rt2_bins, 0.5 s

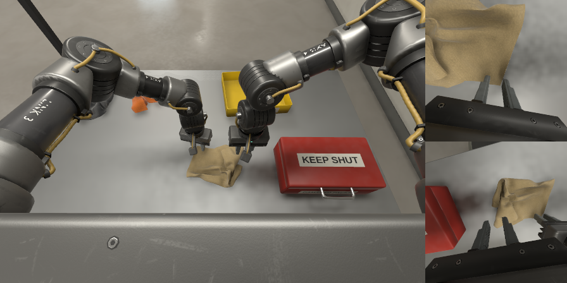R 404 -103 142, 1 0 -100, -1 100 0, 27. L 480 57 20, 0 -4 -100, 25 97 -4, 27. Base. Head 0 61. Camera 116 0 724, 48 0 -87, 0 -100 0

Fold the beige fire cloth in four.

0 128 128 128 128 128 128 192 128 128 123 128 128 128 192 128 128 128 128 128
